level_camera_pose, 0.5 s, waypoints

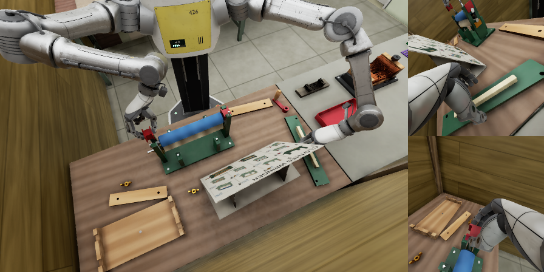R -234 594 312, 14 92 -36, -92 0 -38, 27, tips 15 29 134, 25 71 135, 7 73 135, -11 47 60. L 446 806 350, 0 100 0, 98 0 20, 77, tips 11 -5 134, 25 -97 135, 7 -98 135, -11 -98 132. Base. Camera 1687, -4 90 44, 100 5 0
R442649328514592464408500462027t500500500i500500500m500500500r500500500 L611701337500600500598500520077t500500500i500500500m500500500r500500500 B500500500

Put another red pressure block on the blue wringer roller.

R441651328517593469406506466012t500520494i499490497m500488496 Lt500501500
